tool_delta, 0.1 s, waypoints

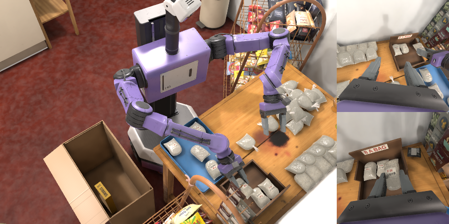R 313 1319 480, 49 65 -57, -79 7 -61, 36. L 450 1198 668, 15 67 -72, -98 -2 -22, 64. Base. Camera 2178, 1 85 53, 100 -1 0

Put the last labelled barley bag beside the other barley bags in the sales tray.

R504502581498502495499 L500497501501501502500
